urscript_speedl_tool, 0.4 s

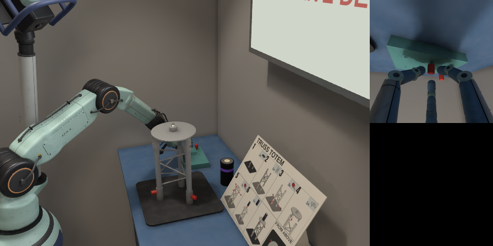R -19 795 1502, 55 77 33, -12 -31 94, 29, tips 0 -23 146, 19 11 147, -19 11 146. Base. Camera 858, -2 40 92, 100 4 0

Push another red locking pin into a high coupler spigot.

speedl(in_tool([0.010, -0.007, 0.017, 0.00, 0.00, 0.00]), a=5)
rq_move(204)
set_thumb([0.000, 0.000, 0.000])
set_index([0.000, 0.000, 0.000])
set_middle([0.000, 0.000, 0.000])
set_base([0.000, 0.000, 0.000])
